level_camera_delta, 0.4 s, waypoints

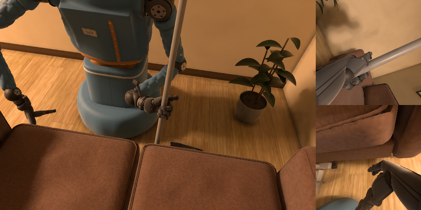R -493 1003 784, 78 55 29, -19 66 -72, 96, tips 17 -13 122, 29 106 123, 6 107 125, -18 107 121. L 73 688 600, 17 -38 -91, -98 -11 -14, 0, tips 67 -95 79, 24 -40 78, 6 -37 67, -13 -37 58. Camera 1296, 5 73 68, 100 -6 0

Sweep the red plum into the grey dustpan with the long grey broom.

R500500500i500500500m500500500r500500500 L554499492501500500500t501500501i500500497m500497499r500498497
